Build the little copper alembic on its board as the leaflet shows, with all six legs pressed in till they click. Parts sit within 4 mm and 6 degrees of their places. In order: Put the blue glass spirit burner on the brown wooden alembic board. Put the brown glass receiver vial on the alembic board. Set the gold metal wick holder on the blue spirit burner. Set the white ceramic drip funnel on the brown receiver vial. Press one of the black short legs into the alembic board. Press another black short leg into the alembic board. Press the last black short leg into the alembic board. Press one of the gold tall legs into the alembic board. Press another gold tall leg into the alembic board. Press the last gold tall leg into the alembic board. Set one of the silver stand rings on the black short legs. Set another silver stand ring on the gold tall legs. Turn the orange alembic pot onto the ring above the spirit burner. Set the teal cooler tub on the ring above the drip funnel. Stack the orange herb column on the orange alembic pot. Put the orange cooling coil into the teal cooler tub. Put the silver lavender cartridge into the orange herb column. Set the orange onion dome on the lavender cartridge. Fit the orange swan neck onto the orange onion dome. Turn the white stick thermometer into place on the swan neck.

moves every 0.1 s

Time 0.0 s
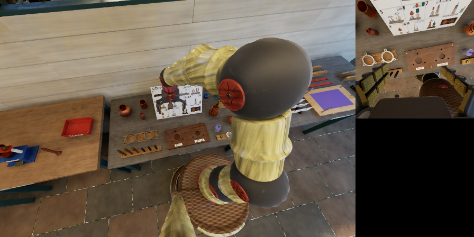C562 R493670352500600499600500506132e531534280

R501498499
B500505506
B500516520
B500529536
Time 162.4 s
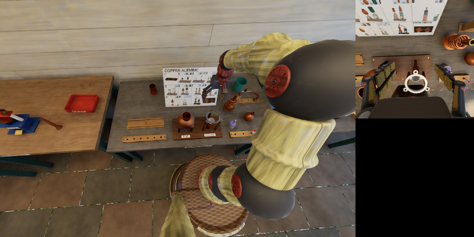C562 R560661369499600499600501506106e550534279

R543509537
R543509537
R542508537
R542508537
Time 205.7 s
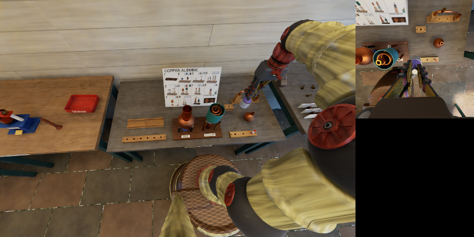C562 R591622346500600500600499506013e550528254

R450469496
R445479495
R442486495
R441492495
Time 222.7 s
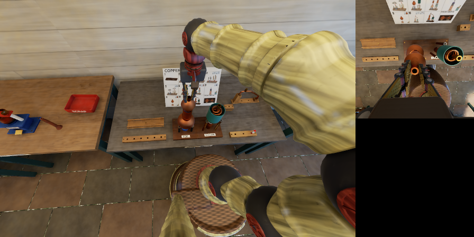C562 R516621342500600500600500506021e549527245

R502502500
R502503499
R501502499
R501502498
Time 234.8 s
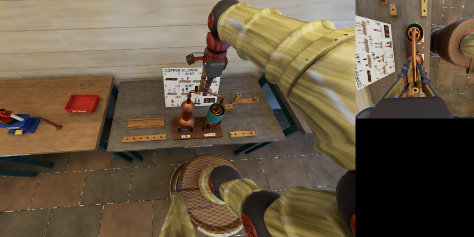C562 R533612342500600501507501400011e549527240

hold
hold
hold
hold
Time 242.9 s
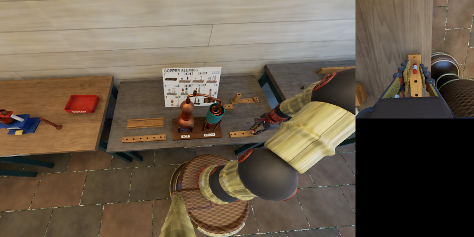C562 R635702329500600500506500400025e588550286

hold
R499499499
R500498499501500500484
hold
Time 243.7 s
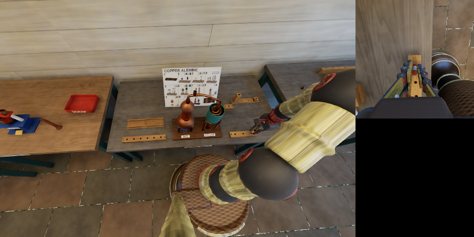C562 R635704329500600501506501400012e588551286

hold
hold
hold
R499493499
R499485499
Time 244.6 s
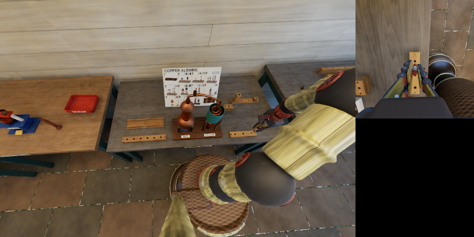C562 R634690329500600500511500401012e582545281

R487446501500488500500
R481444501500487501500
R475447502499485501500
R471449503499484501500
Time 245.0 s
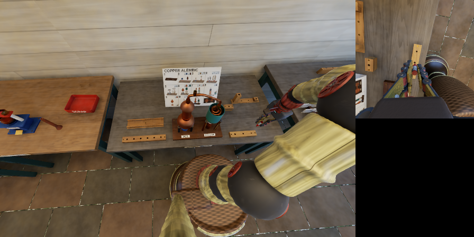C562 R627668330501600500530500405012e570536271

R465453504499484501500
R461456504500484501500
R457460504500483501500
R455463504500483501500
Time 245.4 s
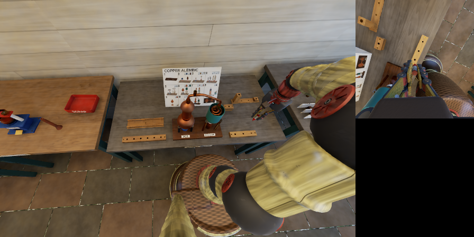C562 R614653332501600500549500413012e557531261

R453464504500483501500
R452465504500482501500
R452465505500482501500
R452467505500482501500
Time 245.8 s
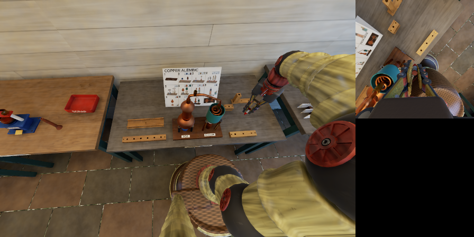C562 R593637334501600500571499429012e548529250

R453466505500482502500
R453466504500481502500
R453465505500481501500
R452466505500482501500
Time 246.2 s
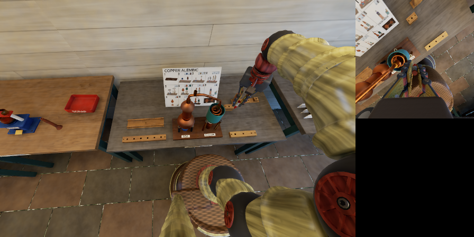C562 R574624337501600501586499450012e545528240

R452466505500483501500
R453466504499483502500
R453466504499483502500
R453467504499483502500
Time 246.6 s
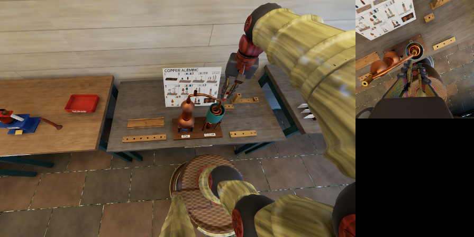C562 R555611339501600500596499471012e546527236

R453466505500483501500
R453466505500484501500
R453466504500485501500
R454467504500486502500
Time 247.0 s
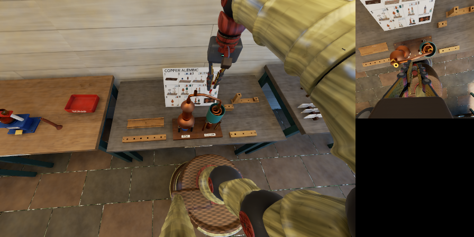C562 R536597341501600500600499493012e549527237

R459472504500488502500
R466480503500490501500
R477492502500494501500
R487503500500496501500
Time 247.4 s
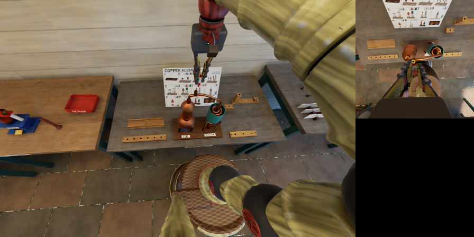C562 R523591342500600500600500505012e550526241

R496507499
R500504499
hold
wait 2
R501500499
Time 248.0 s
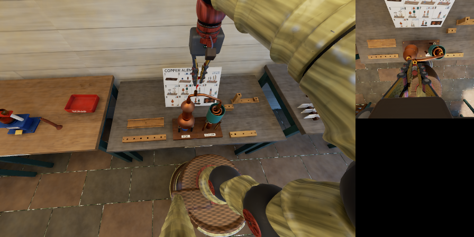C562 R523593342500600500600500506012e550526241

R501502499
R501504499
R501505499
R501505499
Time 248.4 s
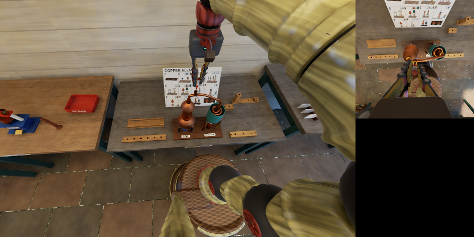C562 R522595343500600500600500506012e550526241

R501505498
R502505498
R502504499
R501503499
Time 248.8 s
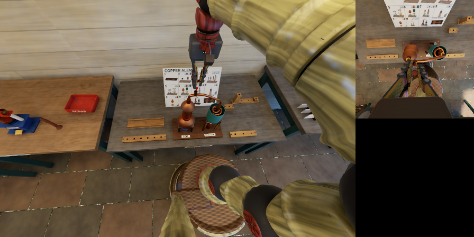C562 R523598342500600500600500506012e550526241

R501502499
R501502499
R501502499
R501504499
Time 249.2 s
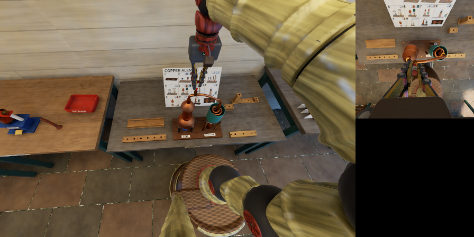C562 R522599343500600500600500506012e550526241

R501504499
R502504499
R502504499
R501505499
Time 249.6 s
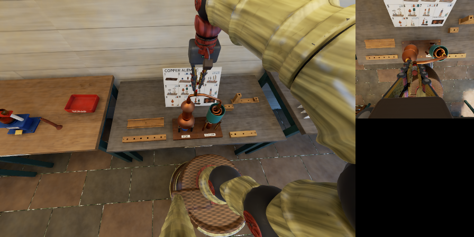C562 R523601343500600500600500506012e550526241

hold
R501500498
hold
hold
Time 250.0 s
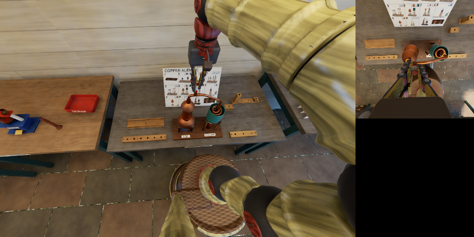C562 R522602342500600500600500506012e550526241

R501500499500500500511
hold
hold
hold
hold
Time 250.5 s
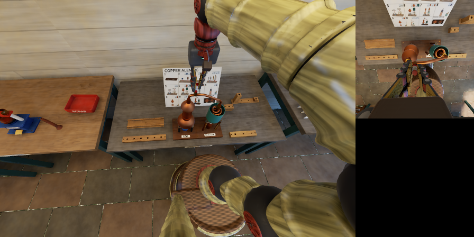C562 R522602343500600500600500506014e550526241

hold
hold
hold
R502498499
R502492499
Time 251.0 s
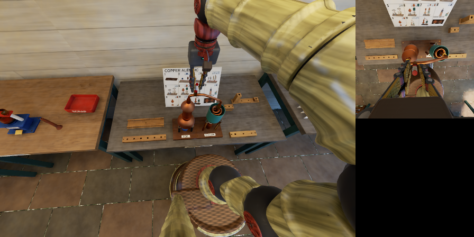C562 R522603342500600500600500506023e550526241

R501485499
R501476498
R501469496
R502467486
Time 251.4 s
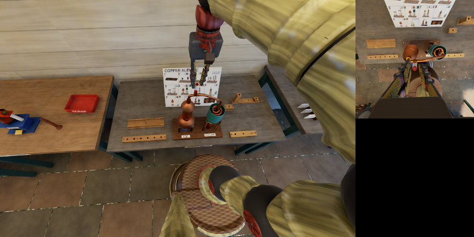C562 R522594342500600501600500506023e550526240

R503470474
R504476466
R504481465
R503488472
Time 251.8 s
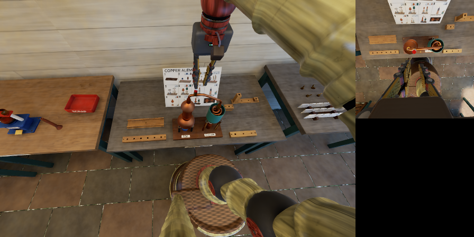C562 R523584331500600501600500506023e553527231

R502492480
R501496490
R501498495
hold
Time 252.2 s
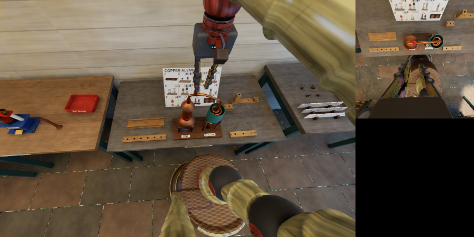C562 R523583326500600501600500506023e555528227

hold
hold
hold
hold
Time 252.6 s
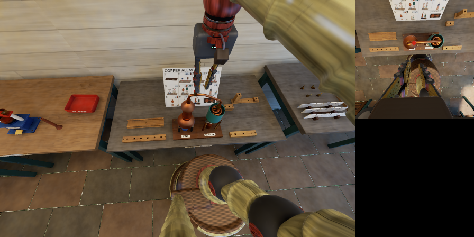C562 R523583325500600500600500506023e555528227

hold
hold
hold
hold
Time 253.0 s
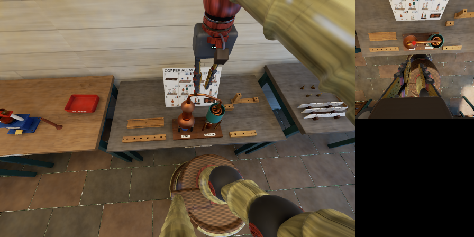C562 R523583325500600500600500506023e555528227

done
